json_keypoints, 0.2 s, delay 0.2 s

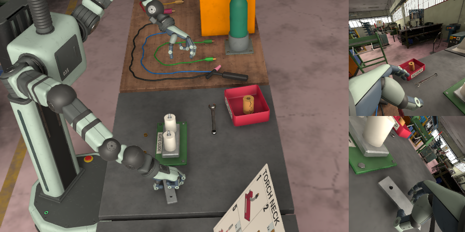R 670 -300 2, 0 1 -100, 82 57 1, 27, tips 13 12 90, 13 67 92, 5 36 62, -8 34 55. L 524 154 188, 22 -60 -77, -93 -36 1, 60, tips 13 -3 104, 20 -75 106, 5 -76 106, -9 -34 55. Base. Camera 1237 -1260 1247, -36 67 -65, 91 41 -8
{"right": {"points": [670.2, -301.4, 122.1, 650.9, -313.5, 2.0, 689.4, -286.9, 2.3], "thumb": [13.2, 12.0, 90.3], "index": [13.1, 66.5, 91.5], "middle": [5.4, 36.2, 62.3], "ring": [-8.2, 33.7, 55.1]}, "left": {"points": [497.5, 225.4, 280.9, 487.1, 139.4, 188.7, 561.6, 167.9, 188.2], "thumb": [12.8, -3.2, 104.4], "index": [19.5, -75.2, 105.5], "middle": [5.2, -75.8, 105.7], "ring": [-8.7, -34.1, 55.1]}, "base": [0.0, 0.0, 0.000]}

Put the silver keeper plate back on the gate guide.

{"right": {"points": [670.3, -301.2, 116.4, 651.0, -313.3, -3.7, 689.6, -286.6, -3.4], "thumb": [13.1, 11.9, 90.2], "index": [12.9, 66.7, 91.5], "middle": [4.6, 36.2, 62.4], "ring": [-8.2, 33.7, 54.7]}, "left": {"points": [497.3, 225.7, 280.9, 486.8, 139.6, 188.8, 561.4, 168.1, 188.3], "thumb": [12.9, -3.3, 104.5], "index": [19.5, -75.1, 105.5], "middle": [5.1, -76.0, 105.7], "ring": [-8.7, -33.9, 54.8]}, "base": [-0.1, 0.0, 0.000]}
